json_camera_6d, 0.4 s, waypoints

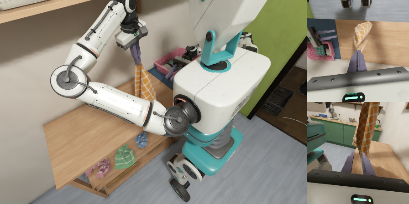R 103 -153 874, -64 73 -24, -73 -47 50, 28. L -75 -198 658, 6 46 88, -65 69 -32, 2. Base. Camera 773, -9 -66 -75
{"right": {"position": [0.103, -0.153, 0.874], "rotation": [-0.254, -0.491, -0.834, -0.729, -0.470, 0.498], "gripper": 0.028}, "left": {"position": [-0.075, -0.198, 0.658], "rotation": [0.755, 0.558, -0.345, -0.653, 0.688, -0.317], "gripper": 0.002}, "base": [0.000, 0.000, 0.000]}

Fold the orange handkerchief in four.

{"right": {"position": [0.096, -0.148, 0.868], "rotation": [-0.248, -0.487, -0.838, -0.749, -0.451, 0.484], "gripper": 0.028}, "left": {"position": [-0.077, -0.199, 0.659], "rotation": [0.581, 0.687, -0.437, -0.806, 0.562, -0.189], "gripper": 0.000}, "base": [0.000, 0.000, 0.000]}
